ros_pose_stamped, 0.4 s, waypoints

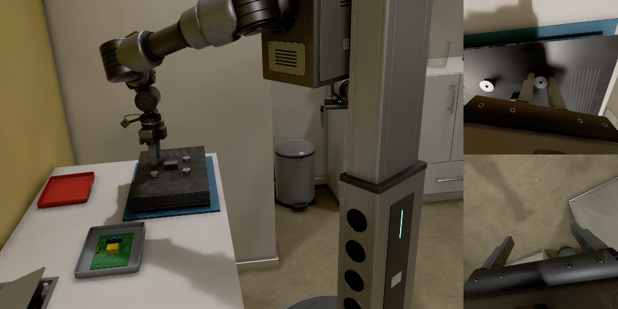R 425 -503 24, 0 0 -100, 74 68 0, 110. L 554 280 77, 0 0 -100, 61 -79 0, 24. Base. Camera -717 955 645, 73 -57 -37, -63 -77 -6
right_pose: {position: {x: 0.4249, y: -0.5027, z: 0.0243}, orientation: {x: -0.402, y: -0.915, z: 0.000, w: 0.000}}
right_gripper: {position: 0.1100}
left_pose: {position: {x: 0.5536, y: 0.2796, z: 0.0766}, orientation: {x: -0.946, y: -0.323, z: 0.000, w: 0.001}}
left_gripper: {position: 0.0240}
base: {forward: 0.0000, left: 0.0000, turn_left: 0.000}

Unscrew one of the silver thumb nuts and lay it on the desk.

right_pose: {position: {x: 0.4242, y: -0.5029, z: 0.0247}, orientation: {x: -0.402, y: -0.915, z: 0.000, w: -0.001}}
left_pose: {position: {x: 0.5529, y: 0.2794, z: 0.0763}, orientation: {x: -0.690, y: -0.724, z: 0.001, w: 0.001}}
left_gripper: {position: 0.0196}
base: {forward: 0.0000, left: 0.0000, turn_left: -0.001}
